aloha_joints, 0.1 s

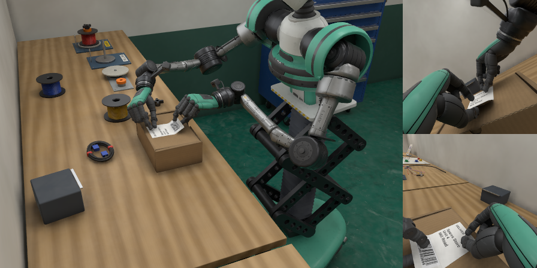R joints 53 27 -39 81 87 -56 -10, 585 -15 94, -18 58 -80, 76 59 26, 0, tips 18 39 123, 16 58 125, 6 43 74, -10 40 66, -21 39 59. L joints 36 23 -67 121 -44 -84 75, 496 1 105, 70 1 -71, -70 -12 -70, 6, tips 15 -31 124, 16 -59 125, 7 -46 66, -10 -42 57, -22 -40 52. Torso joints 220. Base. Camera 844 1129 768, -30 -80 -52, -93 36 0
[0.628, 0.395, -1.166, 2.106, -0.760, -1.463, 1.317, 0.06, 0.015, -0.031, 0.124, 0.016, -0.059, 0.125, 0.007, -0.046, 0.066, -0.010, -0.042, 0.057, -0.022, -0.040, 0.052, 0.920, 0.475, -0.678, 1.408, 1.527, -0.985, -0.168, 0.00, 0.018, 0.039, 0.123, 0.016, 0.058, 0.125, 0.006, 0.043, 0.074, -0.010, 0.040, 0.066, -0.021, 0.039, 0.059, 0.220, 0.000, 0.000, 0.000]

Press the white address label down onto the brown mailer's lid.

[0.628, 0.396, -1.165, 2.110, -0.759, -1.465, 1.315, 0.11, 0.015, -0.027, 0.124, 0.016, -0.062, 0.125, 0.007, -0.043, 0.072, -0.010, -0.041, 0.063, -0.021, -0.039, 0.056, 0.912, 0.473, -0.681, 1.403, 1.523, -0.980, -0.176, 0.04, 0.011, 0.031, 0.125, 0.015, 0.058, 0.125, 0.006, 0.043, 0.074, -0.010, 0.040, 0.066, -0.021, 0.039, 0.059, 0.220, 0.000, 0.000, 0.000]
